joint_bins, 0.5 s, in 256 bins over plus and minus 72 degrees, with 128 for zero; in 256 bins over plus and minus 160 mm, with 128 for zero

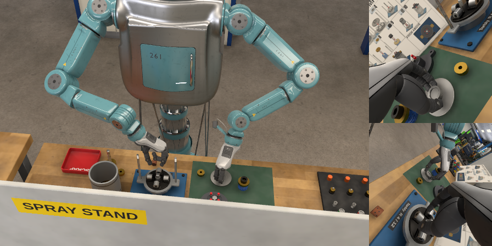R joints 50 29 -73 103 58 -54 -26, 396 -9 102, 17 0 -99, 2 100 0, 15, tips 16 26 125, 16 68 125, 6 44 71. L joints 26 59 -70 117 6 -49 65, 362 230 26, 1 0 -100, -97 25 -1, 27, tips 15 -25 125, 24 -67 126, 6 -67 126. Torso joints 394. Base. Camera 1252 190 1190, -70 -8 -71, -12 99 1

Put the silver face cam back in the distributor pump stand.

107 163 144 158 109 131 173 36 128 128 128 127 128 128 128 128 129 128 128 128 128 128 128 128 24 130 108 121 127 138 125 128 135 124 128 128 128 128
